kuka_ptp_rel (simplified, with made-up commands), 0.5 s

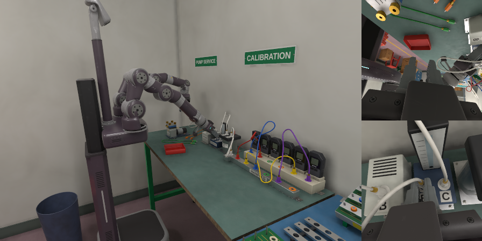R joints -8 15 97 24 -107 3 112, 607 -118 73, 71 6 -70, 6 -100 -2, 12. L joints 7 30 54 25 -151 -99 -137, 483 133 222, -38 -52 -77, 80 -60 1, 23. Torso joints 711. Base. Camera -141 -1259 533, 39 89 -25, 91 -41 -5

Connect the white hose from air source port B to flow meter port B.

R: PTP_REL {A1 0.43, A2 5.50, A3 -2.94, A4 0.09, A5 -31.20, A6 0.25, A7 31.26}
R: GRIP(0.4)
L: PTP_REL {A1 -0.06, A2 1.06, A3 -0.53, A4 -0.43, A5 0.00, A6 0.02, A7 0.06}
SET_torso({t1 2.4})
